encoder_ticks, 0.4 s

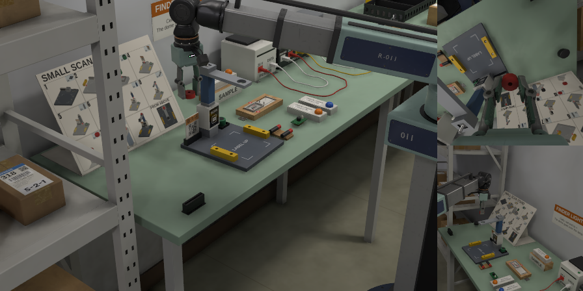R joints 61 99 117 116 0 -99 -132, 376 -600 223, 0 1 -100, 94 -34 -1, 31. Torso joints 654. Base. Camera 1519 478 926, -66 -57 -49, -64 76 -1
2747,3172,117,116,2048,918,548,31,654,0,0,2048

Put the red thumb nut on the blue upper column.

2836,3228,122,121,2043,861,291,22,654,0,0,2048
